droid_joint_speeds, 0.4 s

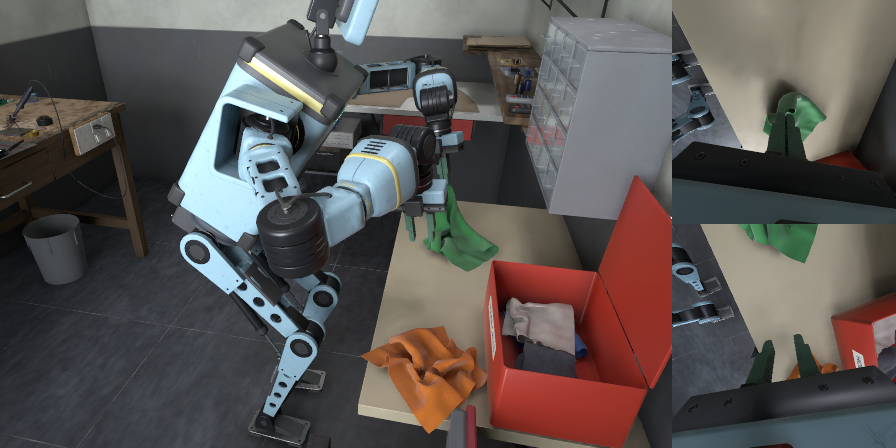R joints 107 67 -66 135 -93 90 -18, 409 -251 157, 17 15 -98, 98 -11 15, 28. L joints 124 39 -91 126 78 -78 -22, 447 97 135, 23 -18 -96, 90 -32 28, 1. Torso joints 337. Base. Camera 430 -1146 672, -19 85 -49, 97 22 0

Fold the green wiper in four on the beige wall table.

[0.06, -0.51, -0.12, -0.02, -0.12, 0.10, 0.45, 0.74, -0.22, 0.34, -0.13, 0.29, -0.22, 0.04, 0.34, 0.98, 0.003, 0.000, 0.000, 0.000]
